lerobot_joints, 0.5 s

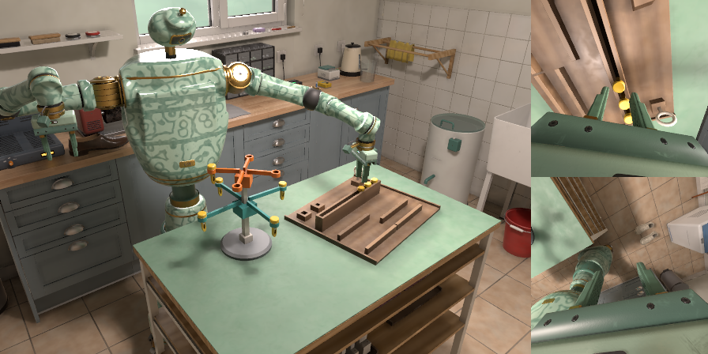R joints 100 81 -72 119 162 -145 98, 336 -393 369, -1 0 -100, 1 -100 0, 60. L joints 34 70 -29 69 106 -105 -72, 402 607 124, -1 -1 -100, -100 9 0, 37. Torso joints 430. Base. Camera 1648 -263 904, -83 32 -47, 36 93 -1
{"right_j1.pos": 99.7, "right_j2.pos": 80.8, "right_j3.pos": -71.8, "right_j4.pos": 118.6, "right_j5.pos": 161.7, "right_j6.pos": -145.3, "right_j7.pos": 97.8, "right_grip.pos": 54, "left_j1.pos": 34.1, "left_j2.pos": 69.6, "left_j3.pos": -29.3, "left_j4.pos": 68.8, "left_j5.pos": 106.1, "left_j6.pos": -105.1, "left_j7.pos": -72.2, "left_grip.pos": 34, "t1.pos": 430.0, "forward.pos": 0.0, "left.pos": 0.0, "turn_left.pos": 0.0}

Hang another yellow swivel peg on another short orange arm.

{"right_j1.pos": 99.7, "right_j2.pos": 80.7, "right_j3.pos": -71.8, "right_j4.pos": 118.6, "right_j5.pos": 161.7, "right_j6.pos": -145.3, "right_j7.pos": 97.9, "right_grip.pos": 54, "left_j1.pos": 32.4, "left_j2.pos": 67.6, "left_j3.pos": -29.3, "left_j4.pos": 66.3, "left_j5.pos": 102.7, "left_j6.pos": -101.0, "left_j7.pos": -75.5, "left_grip.pos": 34, "t1.pos": 430.1, "forward.pos": 0.1, "left.pos": -0.1, "turn_left.pos": 0.0}
